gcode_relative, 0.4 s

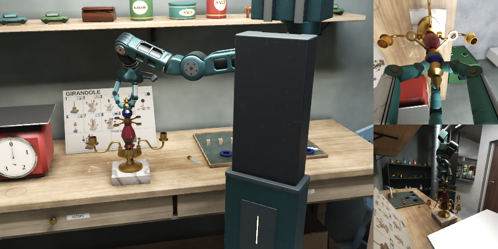R -62 600 303, -21 8 -97, -96 -19 19, 20, tips 0 -21 151, 16 9 151, -14 8 151. Base. Camera -1200 -399 761, 79 51 -34, 53 -85 -1

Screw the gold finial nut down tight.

G91 G1 X0.7 Y-0.4 Z0.6 A0.3 B-0.1 C-13.2 S5.1
